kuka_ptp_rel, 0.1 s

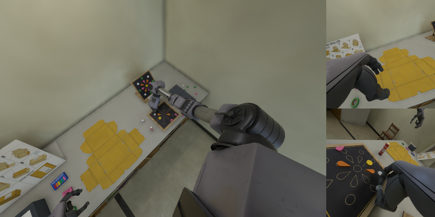R joints 22 22 57 56 -92 -108, 445 -373 802, 0 -1 -100, -7 100 -1, 5, tips 15 30 108, 22 56 110, 5 43 71, -11 40 63, -27 38 57. L joints -4 31 125 46 -75 16, 440 282 1013, -7 -34 -94, -98 18 1, 50, tips 15 -14 124, 23 -79 125, 5 -79 125, -11 -41 66, -27 -38 59. Torso joints 569. Base. Head -60 65. Camera 191 -53 1660, 21 -37 -90, -87 -50 0

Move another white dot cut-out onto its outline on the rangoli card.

R: PTP_REL {A1 -3.19, A2 -0.69, A3 7.26, A4 0.15, A5 -1.24, A6 4.34}
R: GRIP(0.0)
R: SET_index({index_x -0.5, index_y -1.0, index_z -0.2})
R: SET_ring({ring_x 0.0, ring_y 0.0, ring_z -1.4})
R: SET_little({little_x 0.0, little_y 0.0, little_z -1.2})
L: PTP_REL {A1 -0.03, A2 0.09, A3 0.00, A4 0.05, A5 0.05, A6 0.03}
